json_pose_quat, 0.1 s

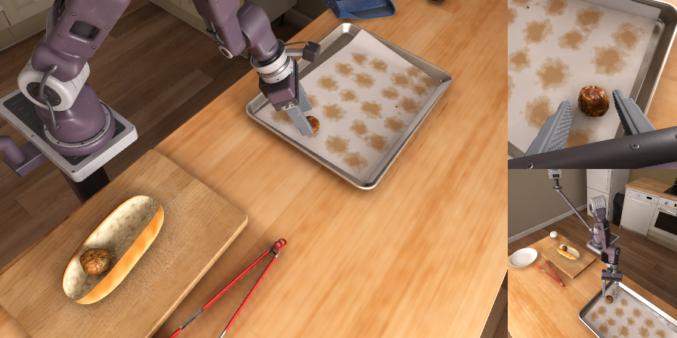R 415 338 40, 43 31 -85, 59 -81 0, 57. Camera 628 -176 635, -30 47 -83, 78 63 7
{"arm": {"position": [0.415, 0.338, 0.040], "rotation": [0.084, -0.914, -0.298, -0.262], "gripper": 0.057}}

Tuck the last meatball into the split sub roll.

{"arm": {"position": [0.422, 0.342, 0.027], "rotation": [0.085, -0.914, -0.297, -0.264], "gripper": 0.055}}
